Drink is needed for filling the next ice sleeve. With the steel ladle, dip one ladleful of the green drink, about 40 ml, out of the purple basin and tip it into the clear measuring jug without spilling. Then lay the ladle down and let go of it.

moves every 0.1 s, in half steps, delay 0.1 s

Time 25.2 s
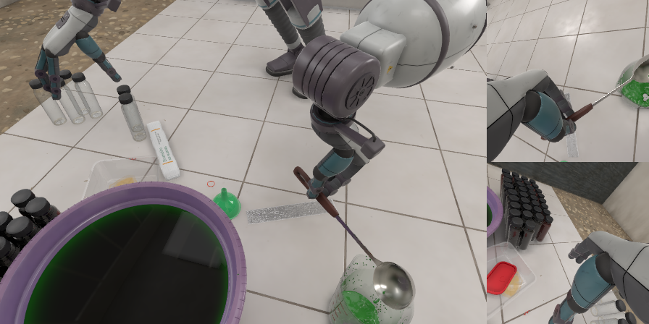C547 R398593403499600500414499450119t521486652i530630654m506630655e396472507 L535611333467594488419465453003t522457653i529432655m506434653e612529399

hold
hold
hold
hold
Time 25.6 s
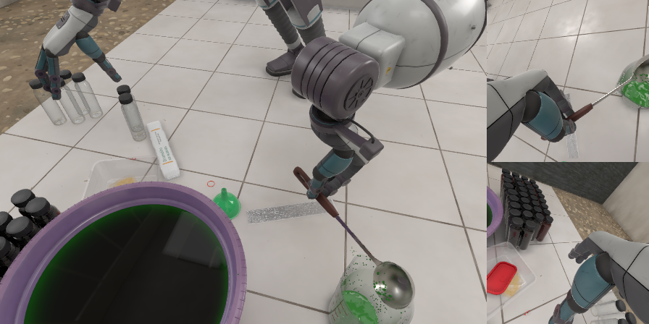C547 R398593403500600500414500450119t521486652i530630654m506630655e396472507 L535611333467594488419466453003t522457653i529432655m506434653e612529399

L501494501499500504500
L503486503497500508500
L506474506494500517500
L501464510491502525500
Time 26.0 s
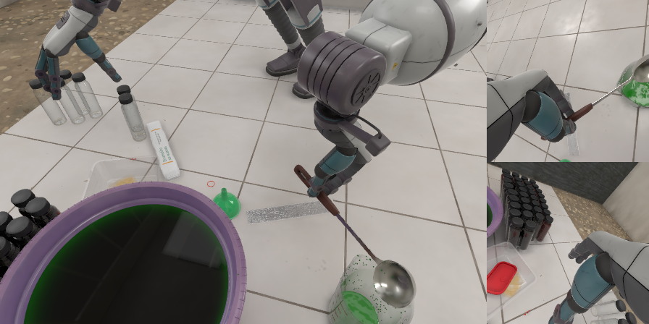C547 R398593403500600500414500450119t521486652i530630654m506630655e396472507 L535609333464592487420462454003t522457653i529432655m506434653e613529400

L497458520491504534500
L486456528491506540500
L472458540493506541500
L456464549491508540500
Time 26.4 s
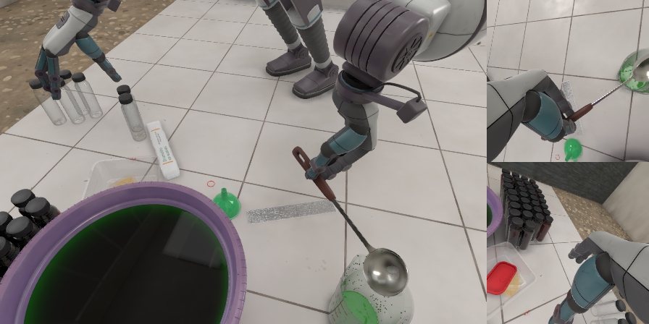C547 R398593403500600500414500450119t521486652i530630654m506630655e396472507 L533602336445582484429444458003t522457653i529432655m506434653e623529410

L438472559491512540500
R500500500 L424480568493514538500
L414490572496514535500
L409496573497514531500
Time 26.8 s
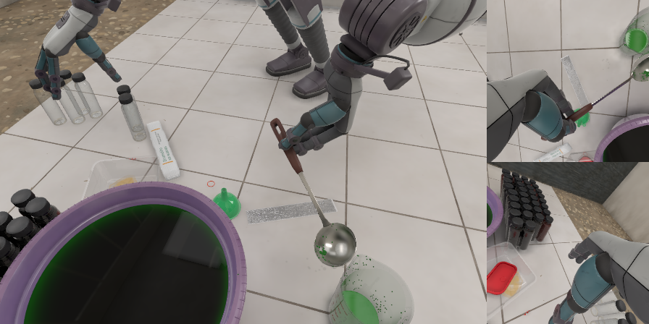C547 R398593403500600500414500450119t521486652i530630654m506630655e396472507 L519594350423562485445423466003t522457653i529432655m506434653e627534425

L407500573497516528500
L407502573497516525500e476530533
L405502572499516524500
L404504568500514523500
